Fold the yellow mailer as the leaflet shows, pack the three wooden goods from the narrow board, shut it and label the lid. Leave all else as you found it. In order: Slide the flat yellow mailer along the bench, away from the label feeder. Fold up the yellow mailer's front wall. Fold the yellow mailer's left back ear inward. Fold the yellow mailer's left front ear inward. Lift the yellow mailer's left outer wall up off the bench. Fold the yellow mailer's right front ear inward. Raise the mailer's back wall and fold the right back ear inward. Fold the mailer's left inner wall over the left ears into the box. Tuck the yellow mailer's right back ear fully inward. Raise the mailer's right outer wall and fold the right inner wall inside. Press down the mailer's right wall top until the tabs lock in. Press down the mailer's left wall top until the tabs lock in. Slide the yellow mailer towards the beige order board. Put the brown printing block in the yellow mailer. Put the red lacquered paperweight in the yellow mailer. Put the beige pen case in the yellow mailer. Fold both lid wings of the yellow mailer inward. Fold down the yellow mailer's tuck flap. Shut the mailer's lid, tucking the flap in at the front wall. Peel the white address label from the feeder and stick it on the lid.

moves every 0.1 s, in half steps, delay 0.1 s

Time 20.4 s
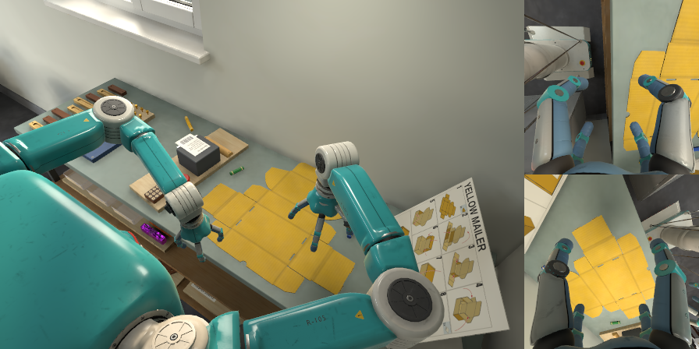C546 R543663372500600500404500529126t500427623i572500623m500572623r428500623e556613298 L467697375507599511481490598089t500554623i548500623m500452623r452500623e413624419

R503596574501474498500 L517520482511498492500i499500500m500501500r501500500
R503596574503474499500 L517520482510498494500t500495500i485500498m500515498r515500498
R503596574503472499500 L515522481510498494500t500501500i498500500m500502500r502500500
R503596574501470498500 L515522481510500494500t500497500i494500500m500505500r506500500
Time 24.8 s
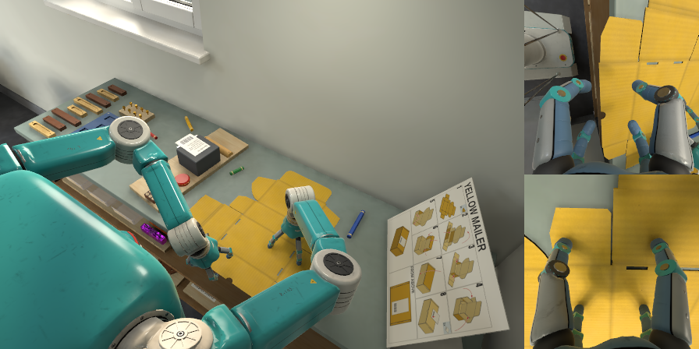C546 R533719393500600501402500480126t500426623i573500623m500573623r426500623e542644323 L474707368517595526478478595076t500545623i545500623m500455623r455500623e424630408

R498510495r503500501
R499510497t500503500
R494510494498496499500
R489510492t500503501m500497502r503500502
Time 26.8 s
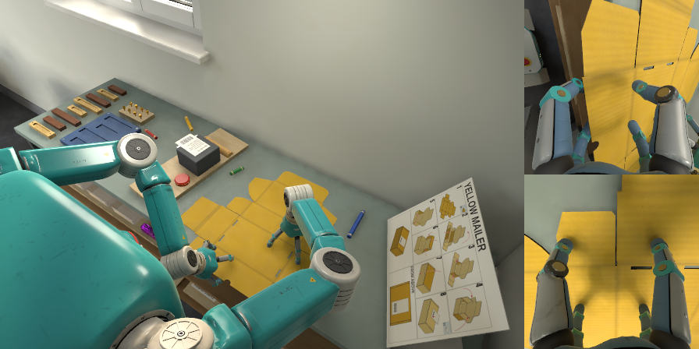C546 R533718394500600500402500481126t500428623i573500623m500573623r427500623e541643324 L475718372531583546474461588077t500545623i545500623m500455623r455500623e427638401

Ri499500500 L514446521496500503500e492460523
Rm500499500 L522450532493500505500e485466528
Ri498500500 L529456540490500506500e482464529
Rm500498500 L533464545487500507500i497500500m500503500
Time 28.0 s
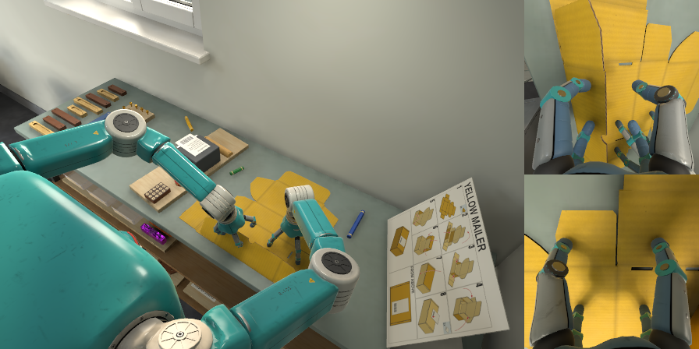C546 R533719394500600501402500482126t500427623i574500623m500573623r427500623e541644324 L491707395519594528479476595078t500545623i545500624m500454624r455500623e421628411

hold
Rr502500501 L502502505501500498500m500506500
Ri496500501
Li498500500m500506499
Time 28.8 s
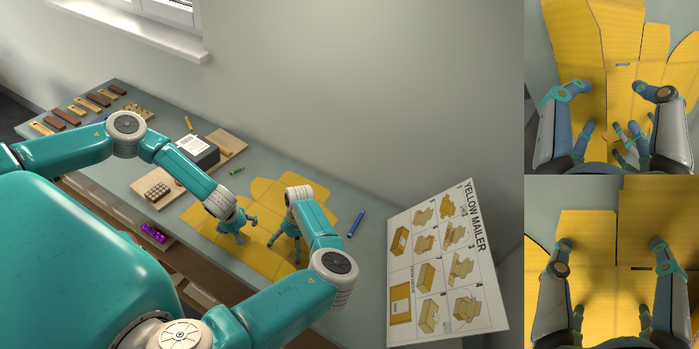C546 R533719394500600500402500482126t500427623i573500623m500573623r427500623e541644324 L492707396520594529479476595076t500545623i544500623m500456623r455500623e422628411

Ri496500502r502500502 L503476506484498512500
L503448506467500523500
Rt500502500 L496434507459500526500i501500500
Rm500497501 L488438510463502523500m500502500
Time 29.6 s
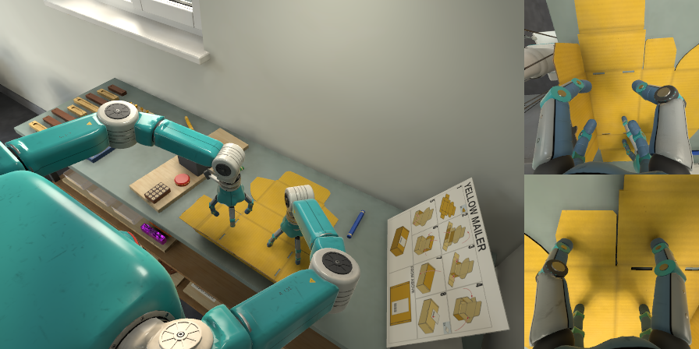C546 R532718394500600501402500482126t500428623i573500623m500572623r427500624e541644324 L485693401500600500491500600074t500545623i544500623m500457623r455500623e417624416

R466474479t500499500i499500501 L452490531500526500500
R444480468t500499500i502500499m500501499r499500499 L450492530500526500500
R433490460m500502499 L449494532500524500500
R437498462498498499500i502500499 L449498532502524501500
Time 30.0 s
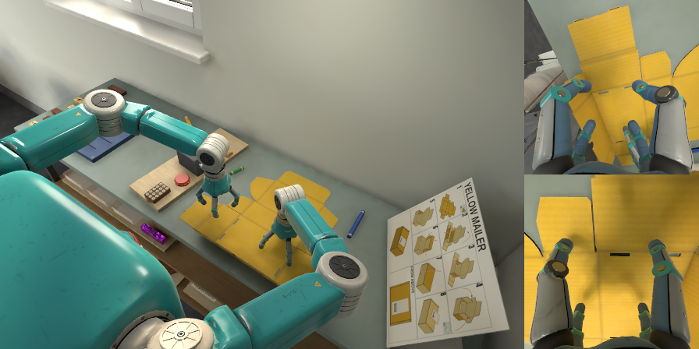C546 R524714389500600501402500482126t500427623i571500624m500571624r429500624e544642321 L474691408500600500510500600075t500545623i544500623m500456624r455500623e407622424

R450508471 L452504531502524501500
R467516480 L452510531500524500500
R483522489 L452514531500524500500
R493524496 L453518529500524500500e455500517
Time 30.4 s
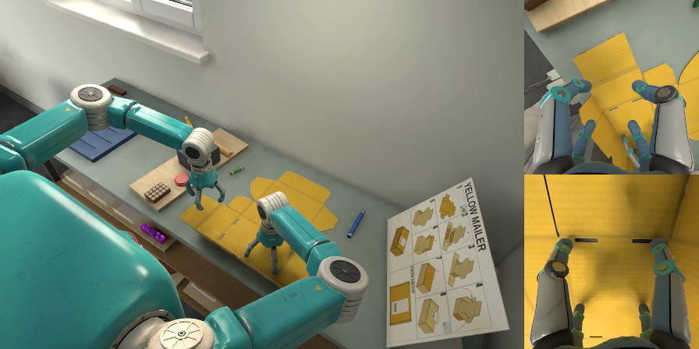C546 R514717383500600500402500481126t500427623i573500623m500572623r428500623e544644319 L464693416500600500528500596075t500545623i544500623m500456624r455500623e396622429

R498514499 L454520527499524502500
R497510496 L455520530499522502500
R491510486 L456524531500522500500
R481510472r499500500 L457522529500522500500
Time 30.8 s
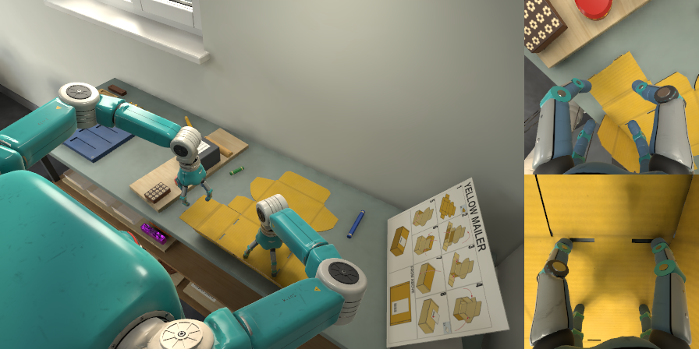C546 R514719383500600500402500481126t500427623i573500623m500573623r428500623e544645319 L455697421500600500542501591075t500545623i544500623m500456624r455500623e387623433

R470510455 L463516523500518500500
R466510445i499500500 L473510517500514500500
R465510443r501500500 L486504509
R465510443m500500501
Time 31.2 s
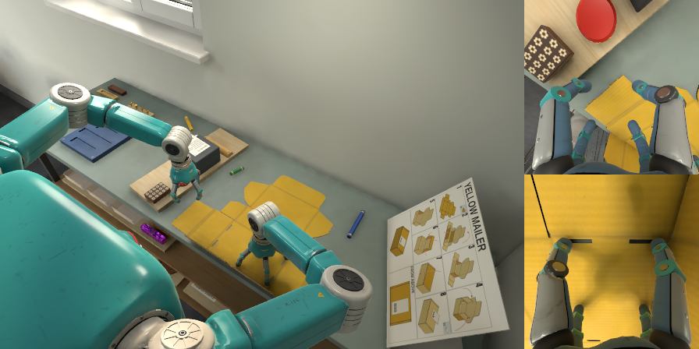C546 R508719375500600500402500481126t500427623i573500623m500573623r426500623e546646316 L447702427500600499555501583075t500545623i544500623m500456624r455500623e379624434

R470510450r502500501e507506483
R476510460t500502501e506502489
R486510475499498497500r503500501e501506494
Ri499500501m500499500e500508496
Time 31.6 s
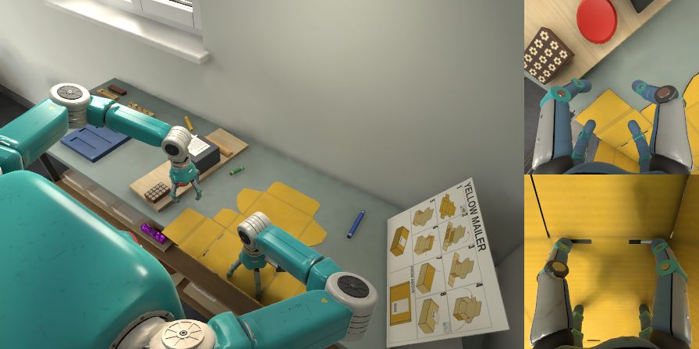C546 R503719367500600500402500481126t500427623i573500623m500574623r426500623e547646312 L447702427500600499555501583075t500545623i544500623m500456624r455500623e379625434

Rr503500501
Rm500498500r503500501
Lt500490500i490500500m500509500r490500500
Rt500502501r504500502 Lt500481502i490500502m500511502r490500501
Rm500498501 Lt500481501i490500502r481500498
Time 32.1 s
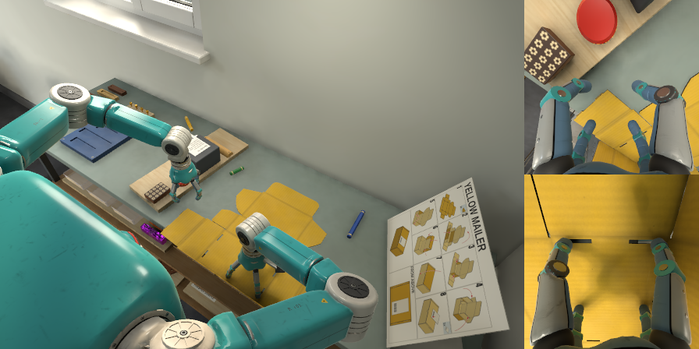C546 R502719367500600500402500481126t500427623i573500623m500573623r426500623e547646312 L447702427500600499555501583073t500543623i543500623m500457624r454500623e379625434

Lt500481499i490500501m500511501r481500496
Lt500487498i488500500m500513499r481500495
Li487500499m500514498r481500493
Ri498500500r505500501 Li487500499m500513498r484500494
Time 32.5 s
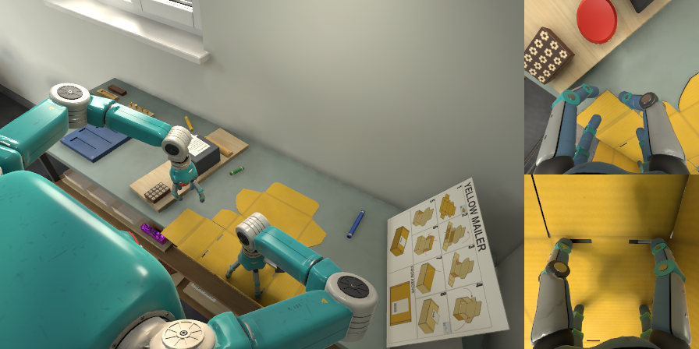C546 R502719367500600500402500481126t500427623i573500623m500573623r426500623e547646312 L447702427500600499555501583036t500520624i530500625m500471625r433500621e379625434

Rt500503500m500497501 Lt500499500i490500499r488500495
Li494500499r491500496
Rm500497502r504500502 Lr493500497
Rt500502501r504500502 Lr494500497
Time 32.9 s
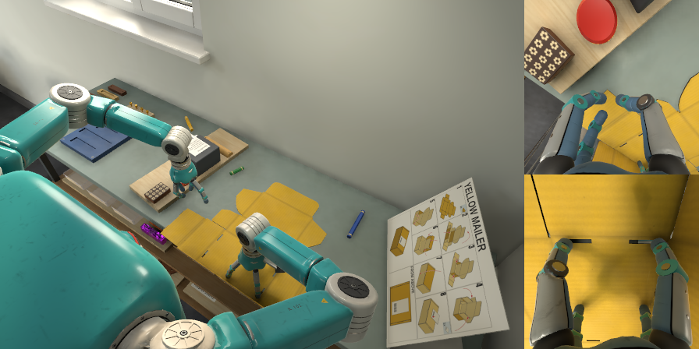C546 R502719367500600500402500481126t500427623i573500623m500573623r427500623e547646312 L447702427500600499555501583021t500517623i518500624m500483623r417500615e379625434

Ri498500501 Lr494500497
Lr494500497
R499510493m500497501 L500498500500502500500r494500497
R498508495506500494500t500502501r504500502 L500498509501506498500r495500497
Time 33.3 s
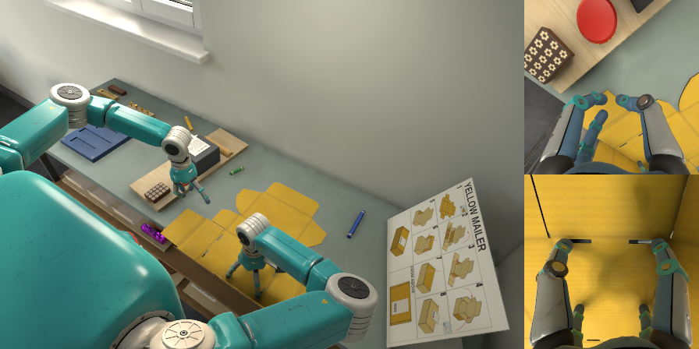C546 R502719367499600500402500481126t500427623i573500623m500573623r427500623e548646312 L447702427500600499555501583020t500517623i517500624m500483623r409500611e379625434

R497506496513500489500 L503500520499512497500r495500496
R497504494521498482500i498500502m500496501 L505502530499518497500r496500497
R497504494527500478500 L505504534499522497500
R496504491531500476500 L505512532499520497500
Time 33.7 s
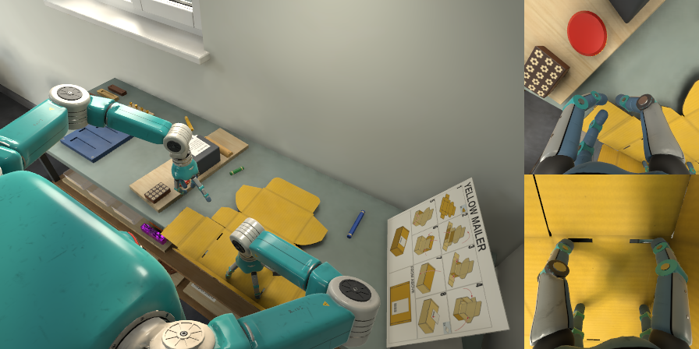C546 R502718367507599512402509481126t500428623i574500623m500573623r428500624e548646311 L447703432501600499564500577020t500517623i517500624m500483623r403500607e378625434

R498504492533500477500t500500501 L505520525498516499500
R498504492530500477500 L504522514498508499500
R498506495527502478500i496500501m500496502r502500500e491524495 L503524506
R498508495523500483500r501500500 L507532508496500495500
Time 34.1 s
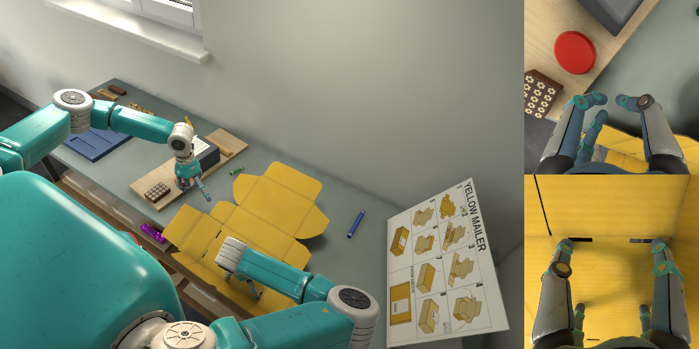C546 R501716365521592533405527485126t500428624i574500623m500573623r429500624e548649307 L448707437502600497571500571020t500517623i517500624m500483623r402500606e379628434

R501510498516500486500t500500499i496500501 L513540509493500492500
R502510501509502491500m500496502 L519532499491498491500
Rt500500499 L523516487490496490500
Ri496500502r500500501 L521508482491496491500e504508497
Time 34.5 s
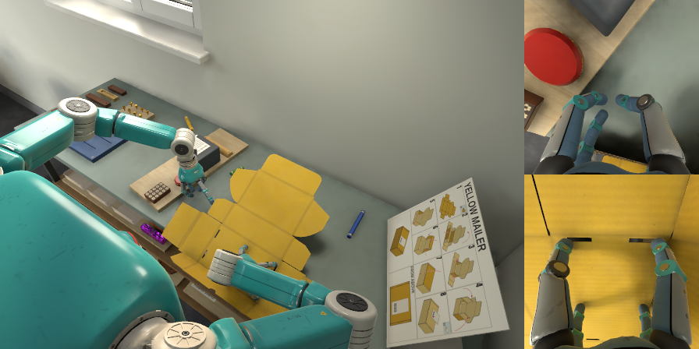C546 R501715365526587541407534488126t500427623i573500623m500573623r429500624e548651306 L452714437508599492570500571020t500517623i517500624m500483623r402500606e380634433

Rr499500500 L516504483495496493500
R504512505498502499500i495500502 L506490485
R506512506493502501500 L498478487
R506514506489502503500 L497476489
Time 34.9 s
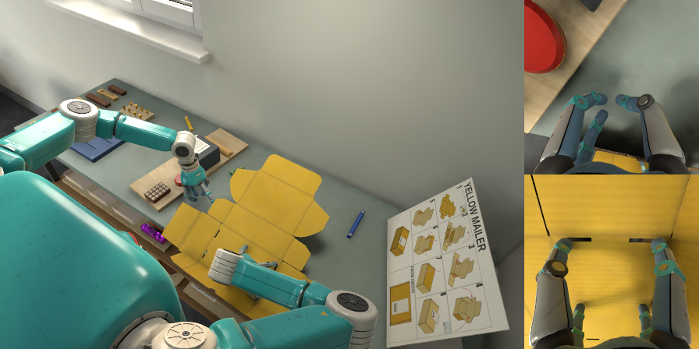C546 R501715365525588540406532487126t500427623i573500623m500572623r428500624e548651306 L454714433512599489569500573020t500517623i517500624m500483623r402500607e381635433

R507514508485502508500 L501480489502500501500
R509516509478502511500r500500499 L507486490504498505500
R509518509475500514500e498486517 L511490492505496507500
R508518506473500513500r499500499 L518496492505496507500
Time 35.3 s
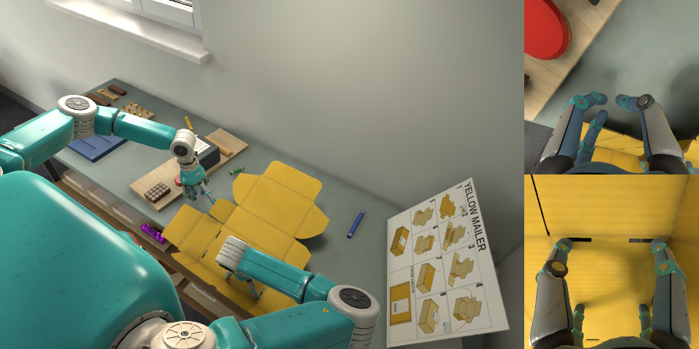C546 R501716366517595527404522483126t500427623i573500623m500572623r428500623e548649307 L455710431510599491567500574020t500517623i517500624m500483623r403500608e381633433

R508518506473502513500 L524500493506496506500
R506518506475502514500m500497501 L528502490507494508500
R505518503477500513500t500501501i495500502 L532502487509492509500
R504516502482500508500 L534502484507490508500r498500498
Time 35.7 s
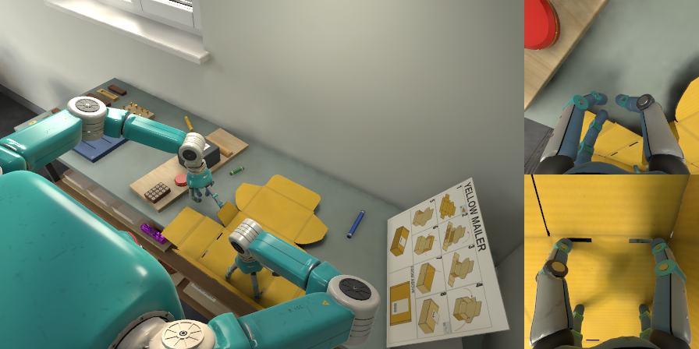C546 R502718367505600508402506480126t500427623i573500623m500573623r427500623e548645311 L460711429504600496564500577020t500517623i517500624m500483623r404500608e388632431

R503514499488502505500r499500501 L536502479507490508500
R503512499494502503500 L536498471508490511500r497500497
L538496466509492514500r497500497
R501510498501500498500 L537504468510496515500r497500497
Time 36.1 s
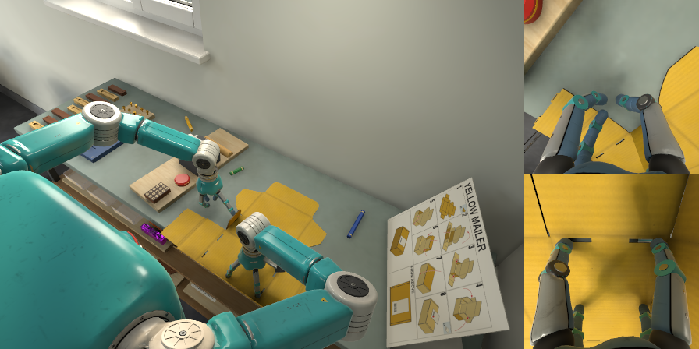C546 R502719367499600500402499481126t500427623i573500623m500572623r426500623e547645312 L467711424497600502559500581020t500517623i517500624m500483623r403500608e399633426

Rr501500500 L535514473510498515500r496500496
L528520481510500512500r495500496
L521524486507500508500
L511516492r496500496
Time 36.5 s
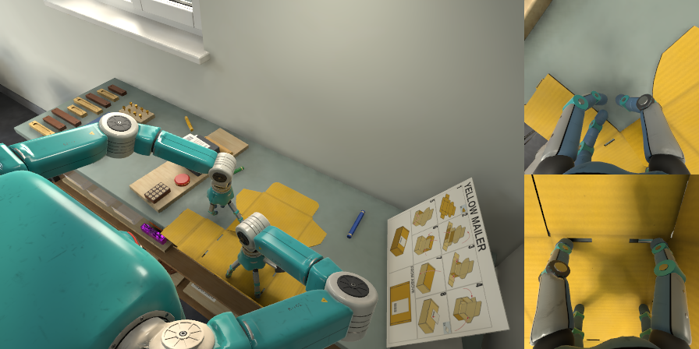C546 R502719367500600500402500480126t500427623i573500623m500573623r427500623e547645312 L474715419487599509558500582020t500517623i517500624m500483623r401500605e412635418

Rr501500500 Lr498500498
Lr501500501
Lr502500502
Rt500500499r501500500 Lr505500504
Ri494500501 Lr505500504
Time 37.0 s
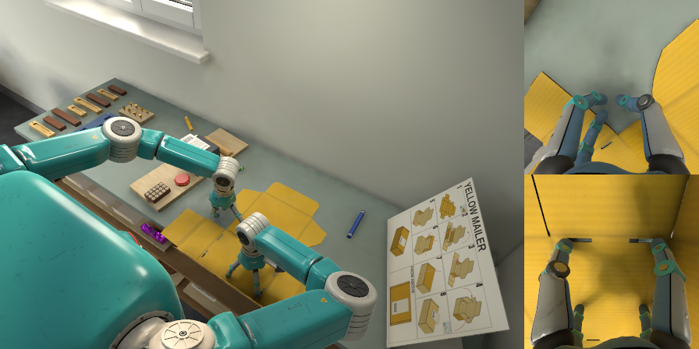C546 R502719367500600500402500480126t500427623i573500623m500573623r427500623e547645312 L475716419486599510557500582020t500517623i517500624m500483623r400500604e415637415

Lr505500504
hold
Rt500500501i495500502 Lr499500500
L499500502r497500498
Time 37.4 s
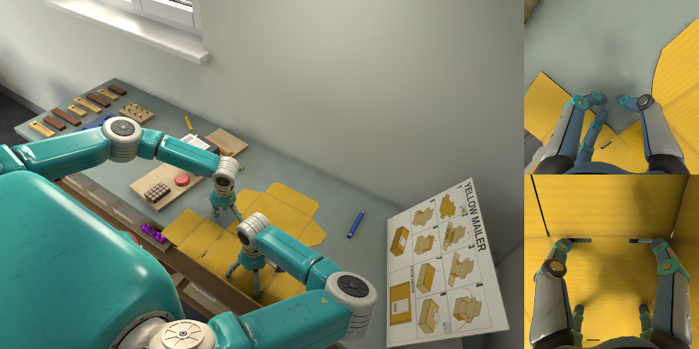C546 R502719367499600500402499480126t500427622i572500622m500573623r427500623e547645312 L475716419487599510557500582020t500517623i517500624m500483623r404500608e415637415

Rt500501501 Lr496500496
Lr498500498
Rr502500501 Lr498500498
hold
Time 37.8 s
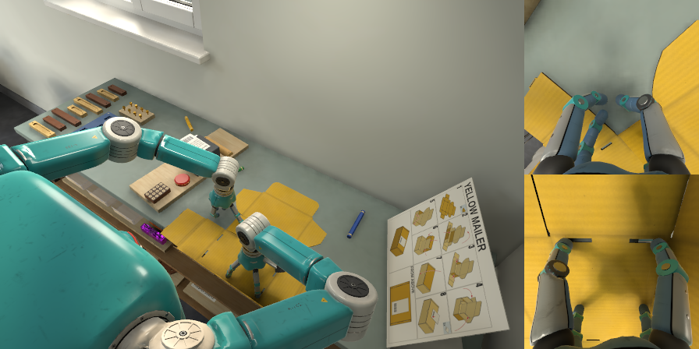C546 R502719367499600500402499480126t500427623i573500623m500573623r427500623e547645312 L475717419486599510557500582020t500517623i517500624m500483623r402500607e415637415

Ri495500503m500497502 L490490506497500496500r498500498e487486516
R499510497 L472472519492500489500r499500499
R498510499r502500501 L446466533490500485500
L421472542490500488500
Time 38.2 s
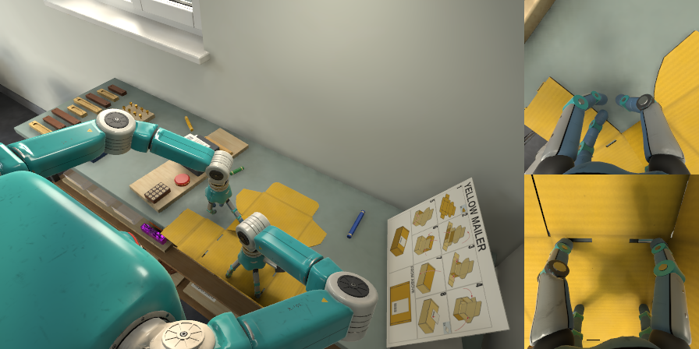C546 R502719367499600500402499480126t500427623i573500623m500573623r427500623e547646313 L472714421490599507557500582020t500517623i517500624m500483623r400500605e410634420

L406484527
L401496499502500501500
L399508473504500505500
Rm500497500r502500501 L399512460503500506500e436488518
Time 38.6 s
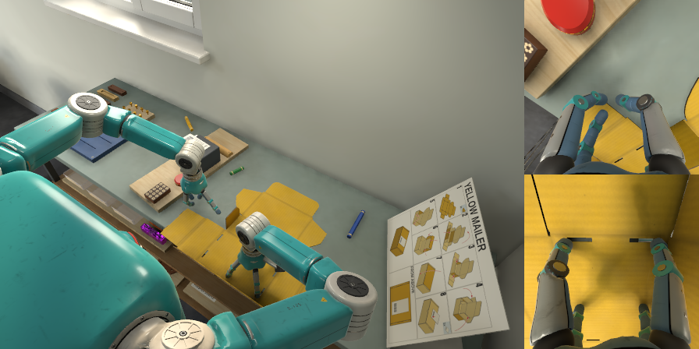C546 R502719367499600500402499480126t500427623i573500624m500573624r427500623e547646313 L450711425495600505557499582020t500517623i517500624m500483623r400500605e389629431

Ri495500501 L406514448503500506500e448488513
L418514433502500505500e460498508
Rm500498501 L425514424502500505500
L430514419
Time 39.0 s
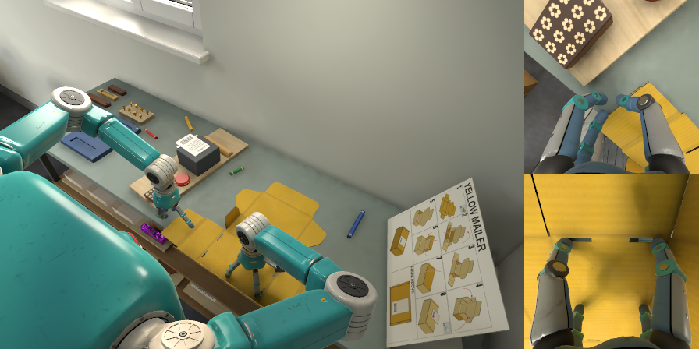C546 R502719367500600500402500480126t500427623i573500623m500573623r427500623e547646313 L431714413491599507557499582020t500517623i517500623m500483623r400500605e377628435

L445516416501500503500
L474516413501500503500
L507508440
L535494489
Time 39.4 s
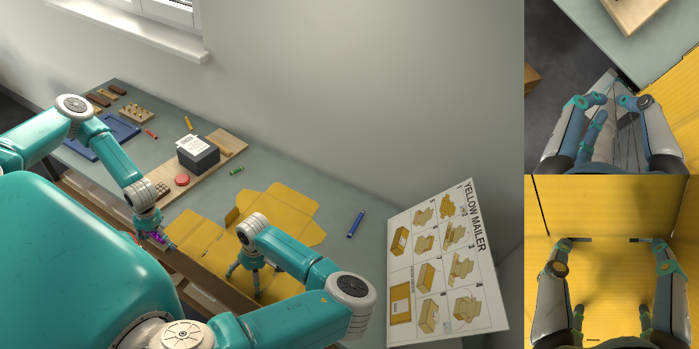C546 R502719367499600500402499480126t500427623i573500623m500573623r427500623e547646313 L421718395489599508558499582020t500517623i517500624m500483623r400500605e376633434

L551484527499500502500
L556476539r501500500
L560476532
Ri494500502 L566478517r501500501
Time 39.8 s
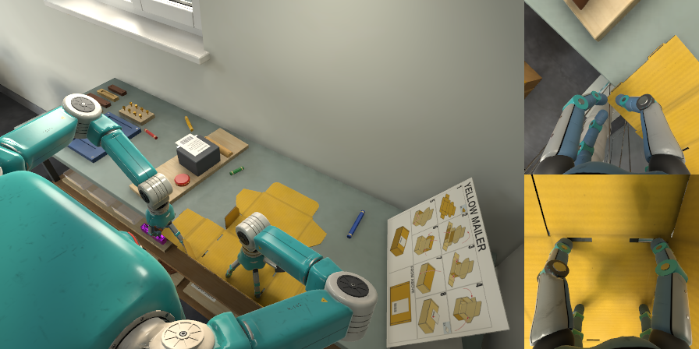C546 R502719367499600500402499480126t500427623i573500623m500573623r427500623e547646313 L432714400488599508558500582020t500517623i517500624m500483623r402500607e383632433

L566484495r504500503
Rt500502500 L565490476r502500501
L556498459
Rt500502501i495500503 L543506446r497500497
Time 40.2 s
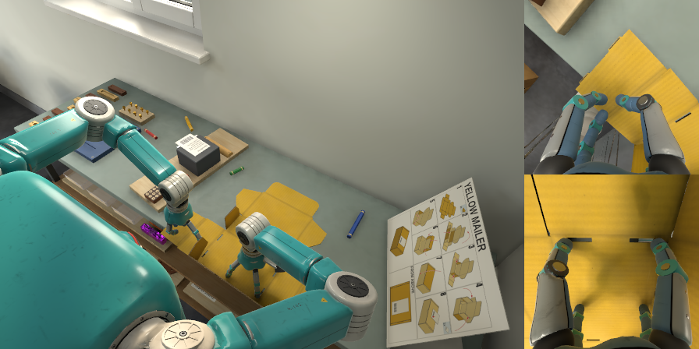C546 R502719367499600500402500480126t500427623i573500623m500573623r427500623e547646313 L446712397488599508558500582020t500517623i517500624m500483623r407500611e394631429

L526510443r494500496
L512512452
L503508468r494500495
Ri494500502 L501504485r495500495
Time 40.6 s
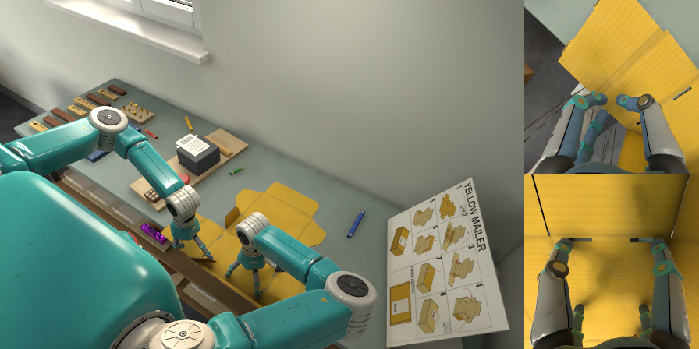C546 R502719367500600500402500480126t500427623i573500624m500573623r427500623e547646313 L451714386489599508557500582020t500517623i517500624m500483623r402500607e403635424

L500500496r500500499
Lr500500499
Lr502500502
Lr505500504
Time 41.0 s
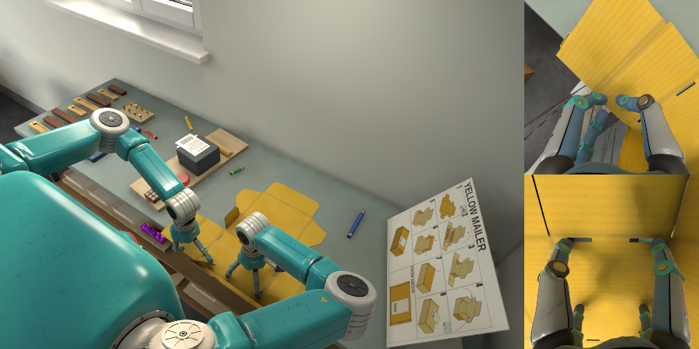C546 R502719367500600500402500480126t500427623i573500623m500573623r427500623e547646313 L451715385489599508557500582020t500517623i517500623m500483623r403500607e404636423

Lr503500502
Rr502500502 L499494511
L496488529
L486488547r497500498
L471490559r495500496
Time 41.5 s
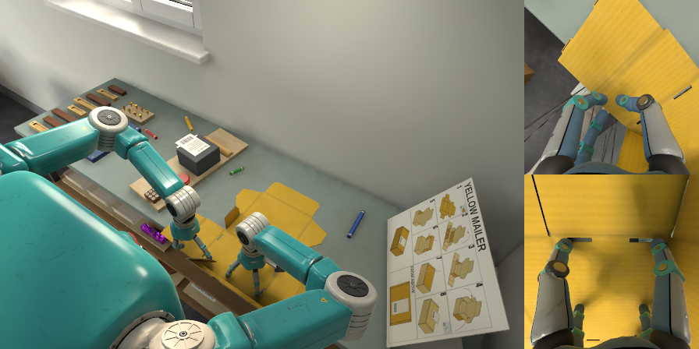C546 R502719367500600500402500480126t500427623i573500623m500573623r427500624e547646313 L451714387489599508557500582020t500517623i517500624m500483623r406500609e402635424

Rt500501500i494500501r502500500 L456500561r495500496
L446516551500498500500
L438522523499490497500r499500500
Rr502500500 L433514489498478495500
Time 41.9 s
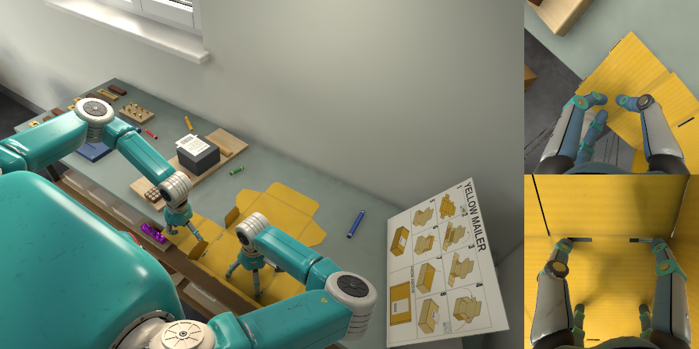C546 R502719367500600501402500480126t500427623i573500623m500573623r427500624e547646313 L442714400489599508557500582020t500517623i517500623m500483623r401500606e391633430

L433508464496468491500
Ri495500503 L433506455496464491500r501500500e442512510
L434508454497462489500
L439516452498460483500r498500497
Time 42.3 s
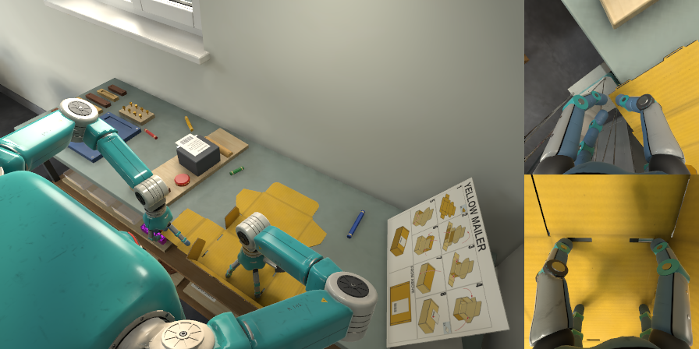C546 R502719367499600500402499480126t500427623i573500623m500573623r427500623e547646313 L428717395493600503538500592020t500517623i517500624m500483623r402500607e378635433

L452528450497456480500r496500496
Ri494500502 L470542450496450478500
L489552453498446478500
L501560455497444480500r498500498
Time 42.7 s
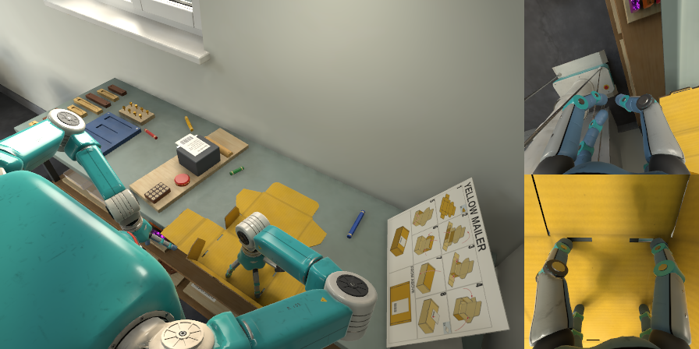C546 R502719367499600500402499480126t500427623i573500623m500573623r427500623e547646313 L418723384507600501506499600020t500517623i517500623m500483623r402500607e365646431

Rt500502501 L523554474497456485500
L545538508499478493500
L544504528500492496500r501500500
L518460526498498495500
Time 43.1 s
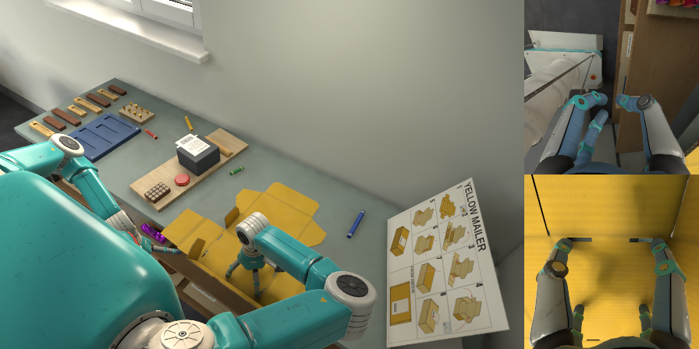C546 R502719367500600500402500480126t500427623i573500623m500573623r427500623e547646313 L422735379517599503475501597020t500517623i517500623m500483623r400500605e363660425

Rr502500501 L503432520497504489500
Rt500502501 L510424519493508483500r496500496
Ri495500502 L526430516487510477500
L543442509480512474500r494500494
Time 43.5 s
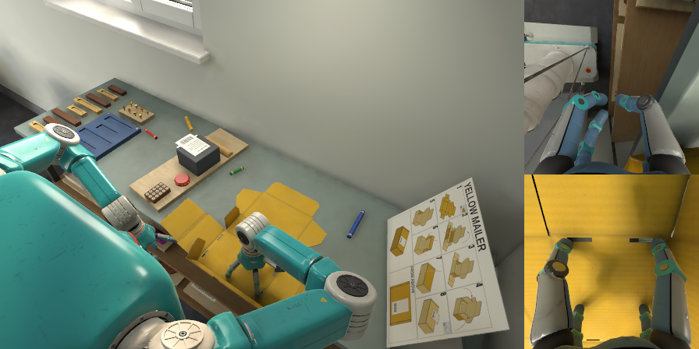C546 R502719367500600500402500480126t500427623i573500623m500573623r427500623e547646313 L426723384524597500477506597020t500517623i517500623m500483623r405500610e359652429

L559458500477512472500r497500497
Rt500502501 L568476491475510475500
L564490486478506482500
L553500485483504489500
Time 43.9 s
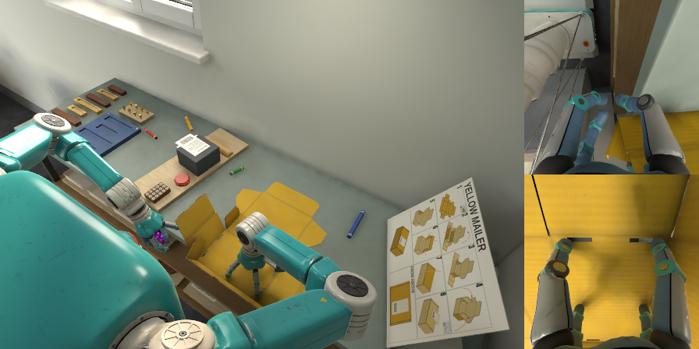C546 R502719367500600500402500480126t500427623i573500623m500573623r427500623e547646313 L438714384541589481488526596020t500517623i517500623m500483623r403500607e357646431

L533504488489502494500
Rr503500502 L514502496
L503500499r499500499
Lr499500499
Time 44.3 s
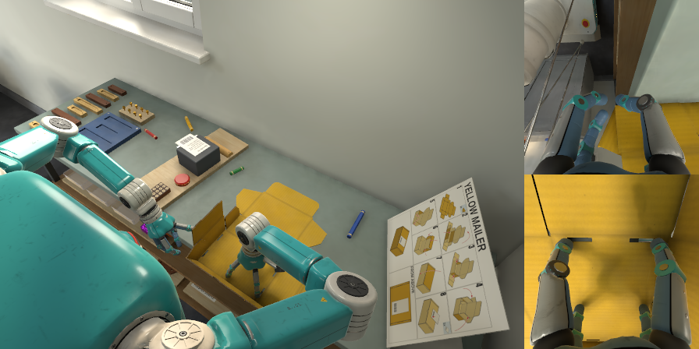C546 R502719367500600500402500480126t500427623i573500623m500573623r427500623e547646313 L446714381546584473491534594020t500517623i517500623m500483623r401500606e361648431

hold
hold
Rr502500501 L480492516
L457484534498502504500
Rr503500500 L437478550496502503500r500500499
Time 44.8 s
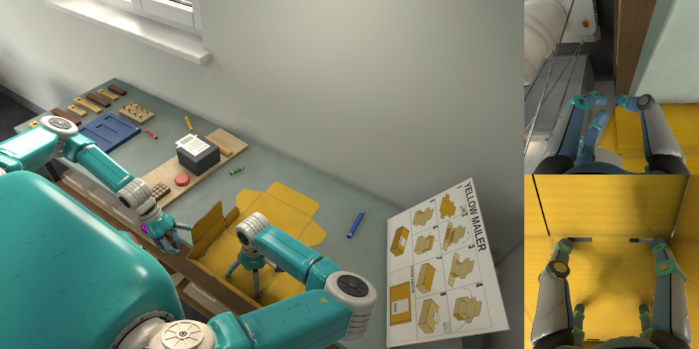C546 R502719367500600500402500480126t500428623i573500623m500573623r427500624e547646313 L444714383546585473491534594020t500517623i517500623m500483623r401500606e359647431

L425474560
Rm500497502 L422470565497500501500r499500499
L429460562499500502500r497500497
Rr502500501 L449438552504500509500
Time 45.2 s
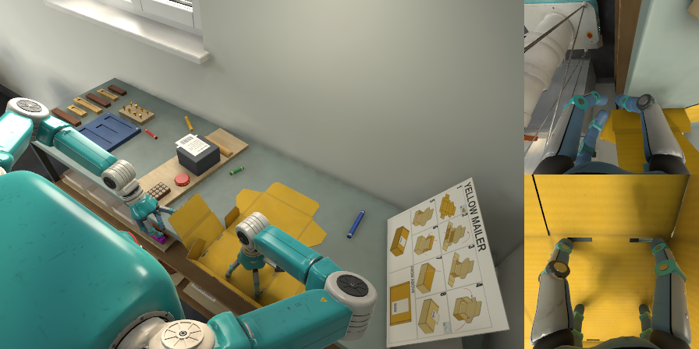C546 R502719367500600500402500480126t500428623i573500623m500573623r428500623e547646313 L429709395545585471491536593020t500517623i517500623m500483623r403500608e343633432

Rt500501500m500497501 L470418539509502516500r498500498
L492420523509502521500
L503436511509500521500
L505464503507500513500
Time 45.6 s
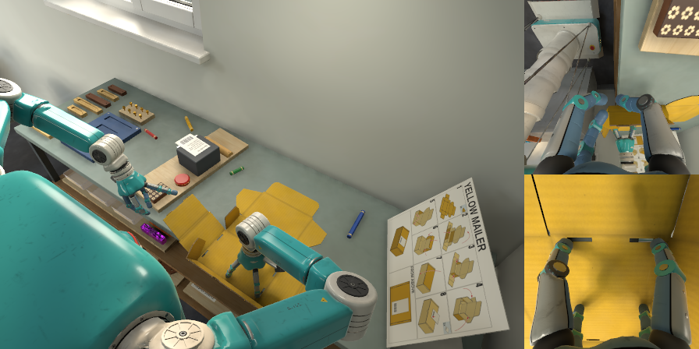C546 R502719367499600500402499480126t500427623i573500623m500573624r427500623e547646313 L422694404536590476488530595020t500517623i517500623m500483623r401500606e337618431

hold
Rm500497501
hold
R501506498 L505496498502500501500t500510500i512500500m500487500r528500517
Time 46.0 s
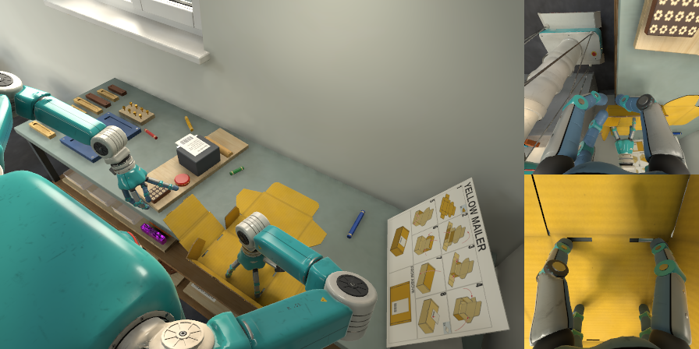C546 R502719367499600500402499480126t500427623i573500623m500573623r427500623e547646313 L422690405531593479487526596020t500517623i517500623m500483623r400500605e339615432

R505480498 L529488493503500506500t500522500i521500500m500478500r559500519
R518454496t500502501 L559476484507500513500t500529500i528500500m500471500r546500515e588488522
R552442483501490498500t500500501i501500500m500500499r500500501 L587466476513500518500t500530500i530500500m500470500r521500503
R583446463500478500500t500499500i503500499m500502499r499500500 L605460470516500522500t500528499i530500499m500470499r492500498
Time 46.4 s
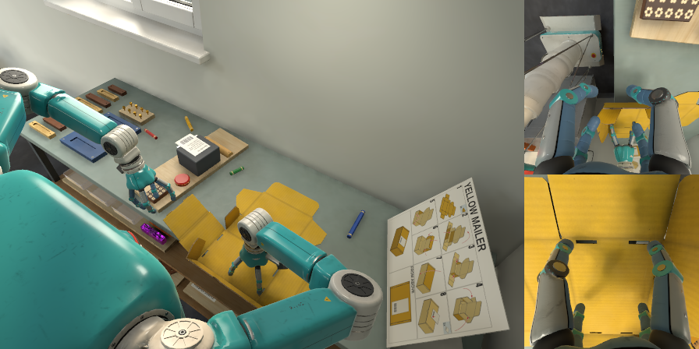C546 R505713366500600500402500480126t500429624i568500625m500570624r429500624e549643312 L431687403525595482485522597065t500540624i538500624m500462624r448500624e349614434

R599458451500470500500i504500498 L613466463516500522500t500528499i530500499m500470499r479500499
R602468445500468500500 L615476459515500519500t500519500
R597480434498460499500r499500499e524450413 L611498453510500515500t500510500e653494459
R591490424496450498500 L606516445508500511500t500503500
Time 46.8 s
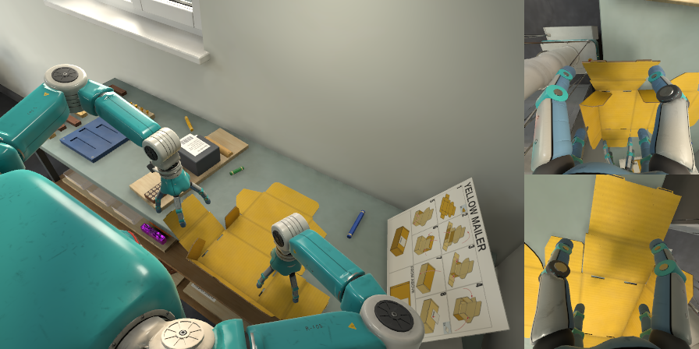C546 R526705356500600500409500458126t500427623i572500623m500572623r428500624e557631295 L455681395509599493483508598126t500572623i571500623m500429623r428500623e384611433

R584498415496444498500 L605524443508500511500
R576504413496442498500 L602530445509500509500
R565504426497450496500 L583556456506500506500
R547502446497464496500 L557584469504500505500
